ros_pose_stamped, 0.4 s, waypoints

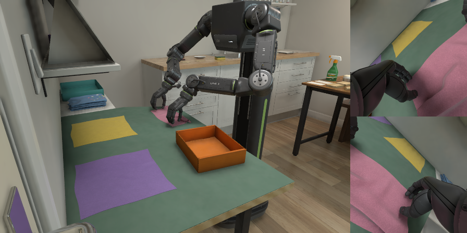R 470 -104 22, 1 0 -100, 100 3 1, 28, tips 12 19 105, 18 60 105, 4 60 106, -11 61 102, -23 62 91. L 469 105 22, 1 0 -100, -100 0 -1, 28, tips 13 -19 104, 17 -60 106, 3 -60 105, -11 -61 102, -23 -63 92. Base. Camera 876 1014 435, -38 -85 -37, -91 41 -1
right_pose: {position: {x: 0.4698, y: -0.1042, z: 0.0216}, orientation: {x: 0.695, y: 0.719, z: 0.006, w: 0.004}}
right_gripper: {position: 0.0282}
right_thumb: {thumb_x: 0.0123, thumb_y: 0.0193, thumb_z: 0.1049}
right_index: {index_x: 0.0175, index_y: 0.0598, index_z: 0.1055}
right_middle: {middle_x: 0.0037, middle_y: 0.0604, middle_z: 0.1056}
right_ring: {ring_x: -0.0105, ring_y: 0.0610, ring_z: 0.1019}
right_little: {little_x: -0.0229, little_y: 0.0620, little_z: 0.0914}
left_pose: {position: {x: 0.4690, y: 0.1054, z: 0.0221}, orientation: {x: -0.708, y: 0.706, z: -0.003, w: 0.003}}
left_gripper: {position: 0.0281}
left_thumb: {thumb_x: 0.0126, thumb_y: -0.0192, thumb_z: 0.1045}
left_index: {index_x: 0.0173, index_y: -0.0599, index_z: 0.1056}
left_middle: {middle_x: 0.0034, middle_y: -0.0599, middle_z: 0.1054}
left_ring: {ring_x: -0.0106, ring_y: -0.0609, ring_z: 0.1023}
left_little: {little_x: -0.0230, little_y: -0.0625, little_z: 0.0920}
base: {forward: 0.0000, left: 0.0000, turn_left: 0.000}

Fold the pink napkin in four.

right_pose: {position: {x: 0.4696, y: -0.1048, z: 0.0201}, orientation: {x: 0.695, y: 0.719, z: 0.007, w: 0.005}}
right_gripper: {position: 0.0283}
right_thumb: {thumb_x: 0.0123, thumb_y: 0.0188, thumb_z: 0.1050}
right_index: {index_x: 0.0175, index_y: 0.0597, index_z: 0.1055}
right_middle: {middle_x: 0.0037, middle_y: 0.0603, middle_z: 0.1056}
right_ring: {ring_x: -0.0106, ring_y: 0.0608, ring_z: 0.1019}
right_little: {little_x: -0.0229, little_y: 0.0619, little_z: 0.0914}
left_pose: {position: {x: 0.4692, y: 0.1058, z: 0.0192}, orientation: {x: -0.708, y: 0.706, z: -0.005, w: 0.004}}
left_gripper: {position: 0.0289}
left_thumb: {thumb_x: 0.0130, thumb_y: -0.0189, thumb_z: 0.1050}
left_index: {index_x: 0.0173, index_y: -0.0602, index_z: 0.1056}
left_middle: {middle_x: 0.0034, middle_y: -0.0601, middle_z: 0.1055}
left_ring: {ring_x: -0.0106, ring_y: -0.0610, ring_z: 0.1022}
left_little: {little_x: -0.0230, little_y: -0.0624, little_z: 0.0920}
base: {forward: 0.0000, left: 0.0001, turn_left: 0.000}
